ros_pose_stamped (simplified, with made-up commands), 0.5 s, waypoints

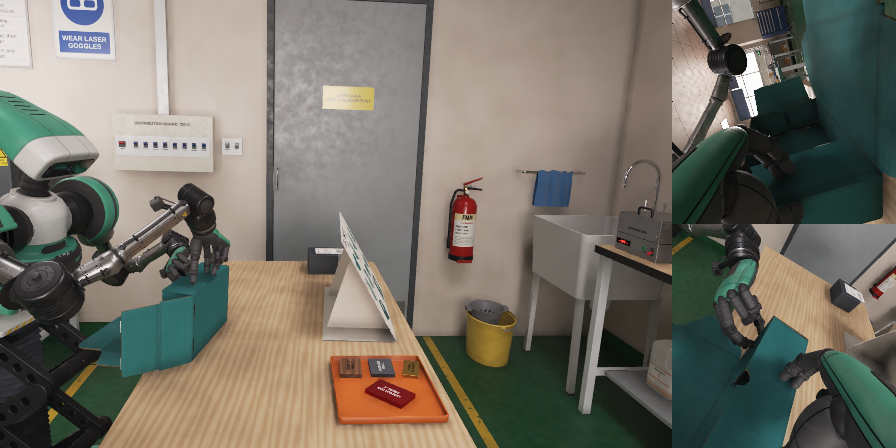R 519 -19 179, -9 -6 -99, 5 100 -6, 78, tips 15 0 124, 24 93 125, 5 93 125, -10 40 66, -21 39 60. L 450 112 104, 86 -30 -41, 27 95 -14, 31, tips 15 -25 124, 24 -70 125, 6 -72 126, -10 -40 66, -22 -39 59. Base. Camera 970 -1130 546, -11 97 -20, 99 12 3
right_pose: {position: {x: 0.5189, y: -0.0194, z: 0.1787}, orientation: {x: -0.026, y: -0.998, z: 0.030, w: 0.045}}
right_gripper: {position: 0.0778}
right_thumb: {thumb_x: 0.0149, thumb_y: 0.0004, thumb_z: 0.1243}
right_index: {index_x: 0.0239, index_y: 0.0933, index_z: 0.1253}
right_middle: {middle_x: 0.0051, middle_y: 0.0932, middle_z: 0.1246}
right_ring: {ring_x: -0.0100, ring_y: 0.0400, ring_z: 0.0661}
right_little: {little_x: -0.0213, little_y: 0.0390, little_z: 0.0597}
left_pose: {position: {x: 0.4498, y: 0.1117, z: 0.1038}, orientation: {x: 0.080, y: 0.836, z: -0.132, w: 0.526}}
left_gripper: {position: 0.0314}
left_thumb: {thumb_x: 0.0148, thumb_y: -0.0246, thumb_z: 0.1241}
left_index: {index_x: 0.0237, index_y: -0.0696, index_z: 0.1252}
left_middle: {middle_x: 0.0061, middle_y: -0.0725, middle_z: 0.1260}
left_ring: {ring_x: -0.0100, ring_y: -0.0401, ring_z: 0.0662}
left_little: {little_x: -0.0215, little_y: -0.0391, little_z: 0.0594}
base: {forward: 0.0000, left: 0.0000, turn_left: 0.000}

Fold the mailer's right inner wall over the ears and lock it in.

right_pose: {position: {x: 0.5180, y: -0.0192, z: 0.1606}, orientation: {x: -0.023, y: -0.996, z: 0.057, w: 0.059}}
right_gripper: {position: 0.0855}
right_thumb: {thumb_x: 0.0150, thumb_y: 0.0010, thumb_z: 0.1243}
right_index: {index_x: 0.0239, index_y: 0.0937, index_z: 0.1253}
right_middle: {middle_x: 0.0074, middle_y: 0.1077, middle_z: 0.1265}
right_ring: {ring_x: -0.0100, ring_y: 0.0400, ring_z: 0.0665}
right_little: {little_x: -0.0206, little_y: 0.0390, little_z: 0.0600}
left_pose: {position: {x: 0.4766, y: 0.1227, z: 0.1009}, orientation: {x: 0.057, y: 0.798, z: -0.085, w: 0.594}}
left_gripper: {position: 0.0316}
left_thumb: {thumb_x: 0.0149, thumb_y: -0.0248, thumb_z: 0.1241}
left_index: {index_x: 0.0237, index_y: -0.0696, index_z: 0.1247}
left_middle: {middle_x: 0.0063, middle_y: -0.0720, middle_z: 0.1262}
left_ring: {ring_x: -0.0101, ring_y: -0.0403, ring_z: 0.0662}
left_little: {little_x: -0.0212, little_y: -0.0394, little_z: 0.0597}
